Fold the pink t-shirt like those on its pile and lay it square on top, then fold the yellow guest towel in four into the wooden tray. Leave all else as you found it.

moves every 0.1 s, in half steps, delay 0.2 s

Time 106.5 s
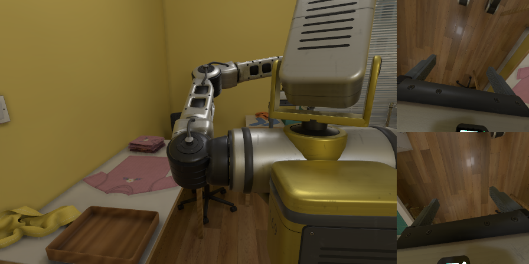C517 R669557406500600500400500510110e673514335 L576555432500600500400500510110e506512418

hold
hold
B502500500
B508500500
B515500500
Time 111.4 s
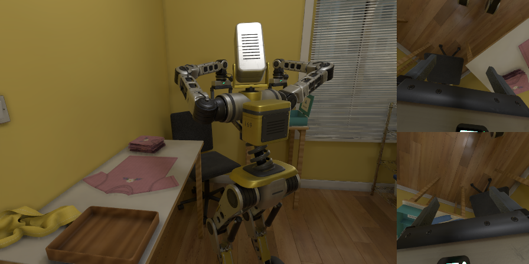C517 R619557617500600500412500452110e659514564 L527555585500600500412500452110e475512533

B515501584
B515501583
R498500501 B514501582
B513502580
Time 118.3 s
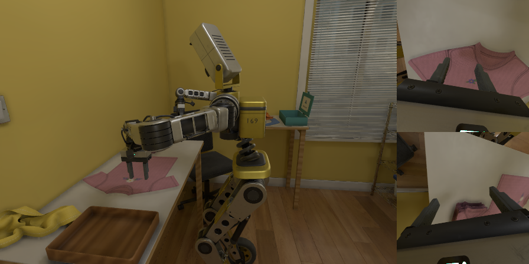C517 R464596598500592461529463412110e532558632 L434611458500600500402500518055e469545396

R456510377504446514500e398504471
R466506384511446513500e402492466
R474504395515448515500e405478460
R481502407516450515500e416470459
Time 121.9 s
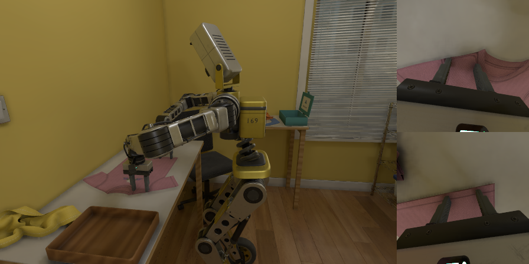C517 R450625542500600500598500482055e482554605 L434625458499600500402499518045e468550397

R500506500500500500497
L501506498500500500500
R500506500498500499497
hold
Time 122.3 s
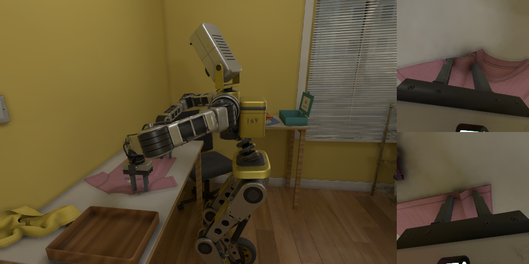C517 R450625542500600500598500482040e482554605 L434625458500600500402500518042e468550397

hold
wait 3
R502506501500500500503
hold
hold
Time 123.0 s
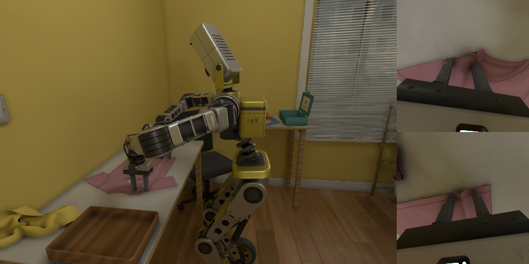C517 R450625542500600500598500482043e482554605 L434625458500600500402500518042e468550397

R500506500501500498497
hold
hold
hold
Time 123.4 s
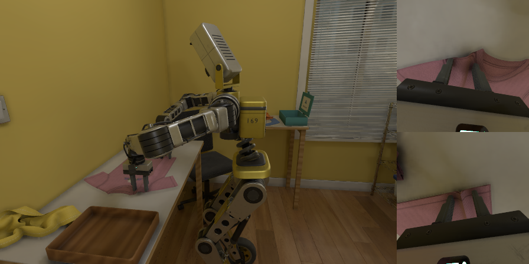C517 R450625542500600500598500482040e482554605 L434625458500600500402500518042e468550397

hold
hold
R500506500500500500503
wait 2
R502506501500500500497
hold
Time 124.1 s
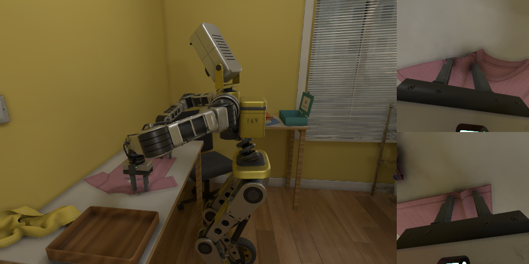C517 R450625542500600500598500482042e482554605 L434625458500600500402500518042e468550397

R499506502
hold
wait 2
R500506500500500500503
hold
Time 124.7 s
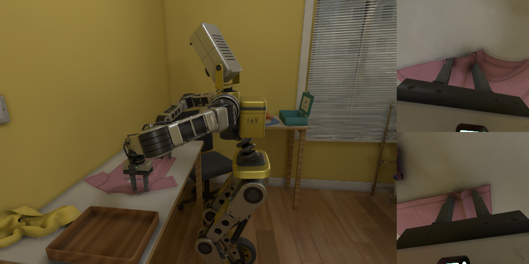C517 R450625542500600500598500483040e482554605 L434625458500600500402500518042e468550397

hold
R502506501501500498497
hold
hold
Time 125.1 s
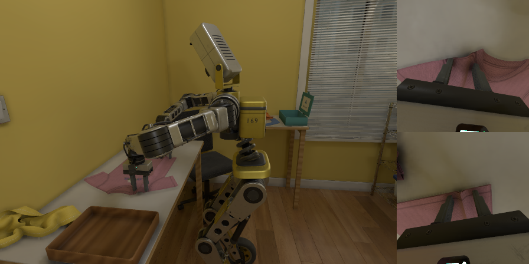C517 R450625542500600500598500483040e482554605 L434625458500600500402500518042e468550397

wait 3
R499506502500500500503
hold
R502506501500500500497
hold
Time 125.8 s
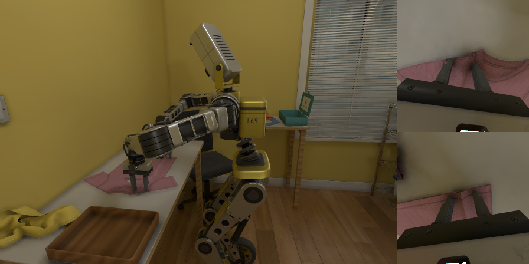C517 R450625542500600500598500483043e482554605 L434625458500600500402500518042e468550397

hold
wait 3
R500506500501502498503
hold
R502506501500500500500
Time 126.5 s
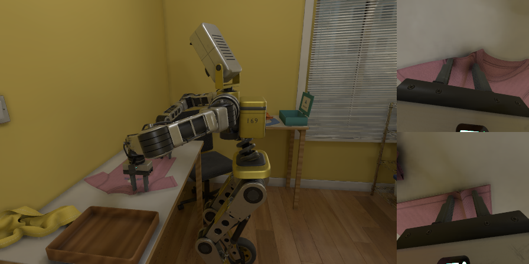C517 R450625542500600500598500482043e482554605 L434625458500600500402500518042e468550397

R502506501500500500497
hold
R500506500500500500493 L501506498498500499493
hold
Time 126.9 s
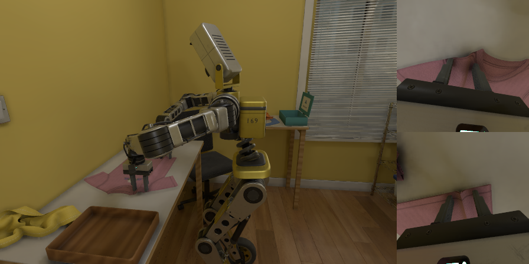C517 R450625542500600500598500482040e482554605 L434625458500600500402500518042e468550397

R499506502500500500497
hold
hold
hold
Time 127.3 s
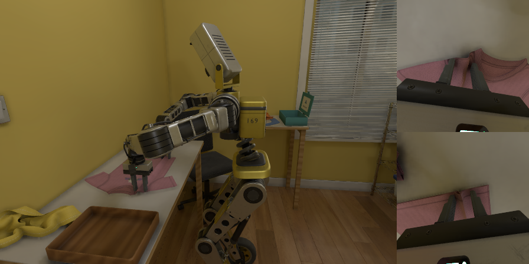C517 R450625542499600500598501482033e482554605 L434625458499600500402499518035e468550397

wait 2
R500506500501500498503
hold
R501506502500500500500
R501506502500500500497
hold
R500506500
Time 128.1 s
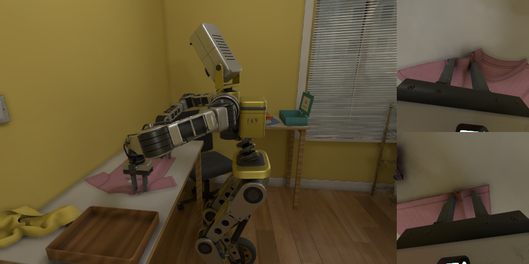C517 R450625542500600500598500482033e482554605 L434625458499600500402500518035e468550397

hold
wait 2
R500506500500500500503
hold
hold
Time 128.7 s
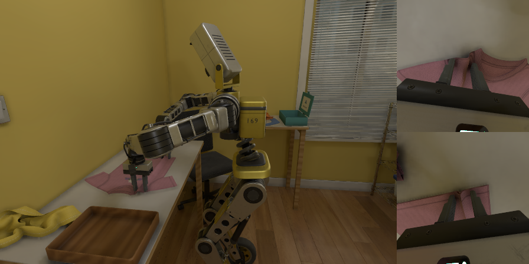C517 R450625542500600500598500482036e482554605 L434625458499600500402500518035e468550397

R502506501500500500497
hold
hold
hold
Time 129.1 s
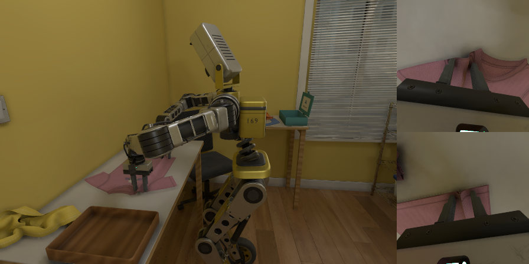C517 R450625542499600500598501482033e482554605 L434625458499600500402500518035e468550397

hold
hold
R500506500501500498503
hold
R500506500500500500497
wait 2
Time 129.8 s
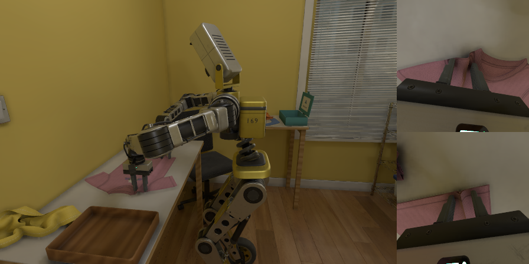C517 R450625542500600500598500482036e482554604 L434625458499600500402500518035e468550397

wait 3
R501506502500500500503
hold
hold
R500506500501500498497
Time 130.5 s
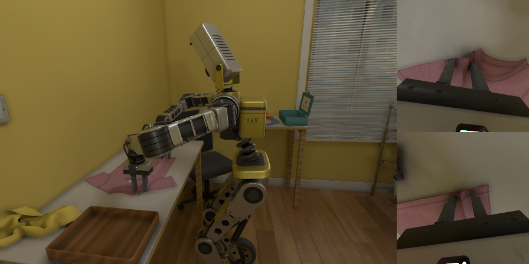C517 R450625542499600500598501482036e482554605 L434625458499600500402500518035e468550397

hold
hold
hold
hold
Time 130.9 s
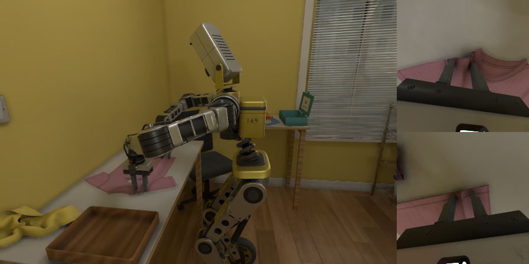C517 R450625542500600500598500482033e482554604 L434625458499600500402500518035e468550397

hold
hold
R502506501500500500503
hold
hold
R500506500500500500497
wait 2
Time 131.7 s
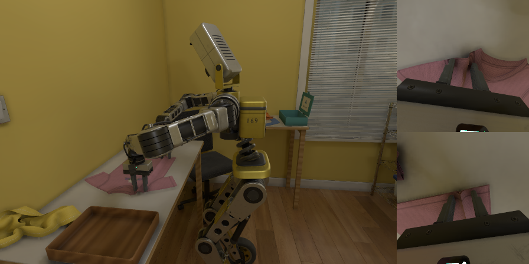C517 R450625542499600500598501482033e482554605 L434625458499600500402500518035e468550397

R502506501499500498495 L501506498501500498493
hold
R499506502500500500500
hold
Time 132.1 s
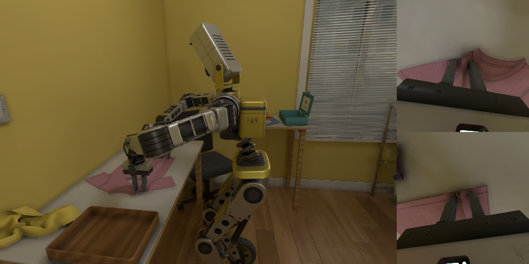C517 R450625542500600500598500482028e482554605 L434625458500600500402500518028e468550397

hold
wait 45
R502506501500500500494 L501506498498500499493
hold
hold
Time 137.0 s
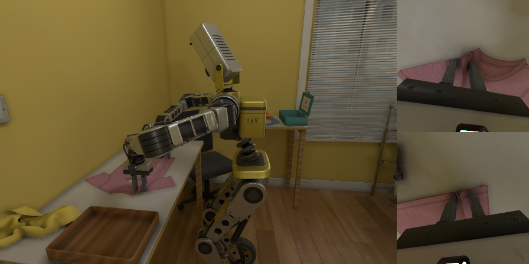C517 R450625542499600500598500482022e482554605 L434625458500600500402500518021e468550397

R499506502501500498497
hold
hold
hold
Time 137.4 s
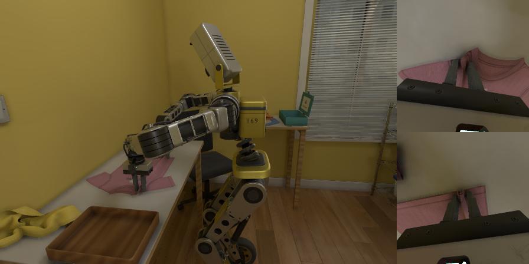C517 R450625542500600500598500483019e482554605 L434625458499600500402500518021e468550397

hold
hold
R499506502500500500503
hold
R500506500500500500497
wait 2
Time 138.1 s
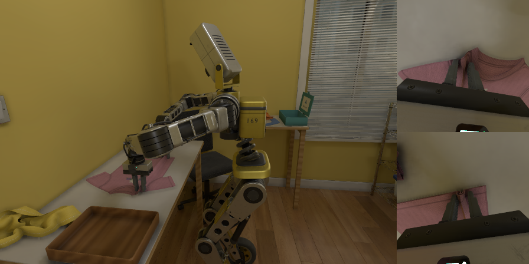C517 R450625542500600500598500483022e482554605 L434625458500600500402500518021e468550397

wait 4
R501506502500500500503
hold
hold
R500506500501502498497
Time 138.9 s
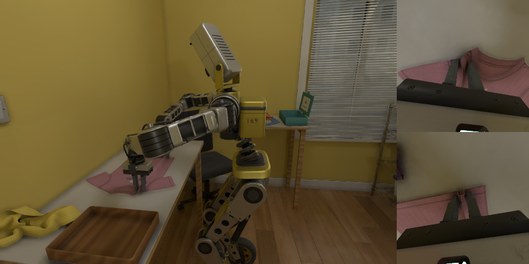C517 R450625542499600500598501483022e482554605 L434625458500600500402500518021e468550397

hold
hold
hold
hold
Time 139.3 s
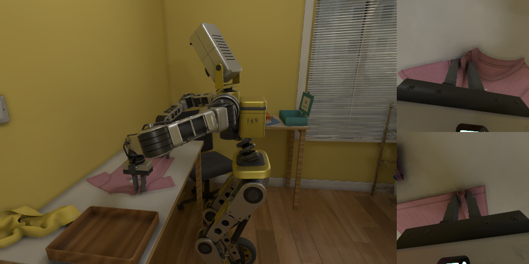C517 R450625542500600500598500482019e482554605 L434625458500600500402500518021e468550398

hold
R502506501500500500503
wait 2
R499506502501500498497
hold
R502506501500500500500
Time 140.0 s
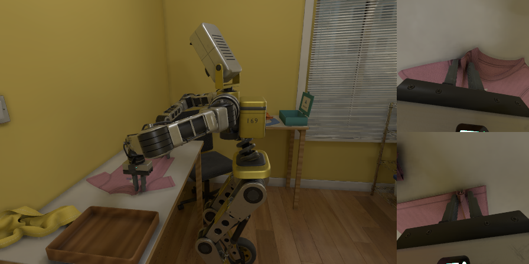C517 R450625542500600500598500482022e482554605 L434625458500600500402500518021e468550397

hold
hold
hold
R500506500501500498503
